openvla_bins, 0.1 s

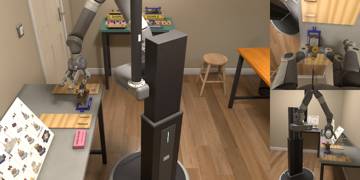R -347 -50 1659, -2 84 54, -100 -2 -1, 20, tips 0 -22 175, 30 100 175, 0 21 178, -30 99 175. Base. Camera 1863, -1 -84 -54

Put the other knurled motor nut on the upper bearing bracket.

128 132 129 128 128 128 8 128 128 128 128 128 128 128 128 128 128 128 128 128 128 128
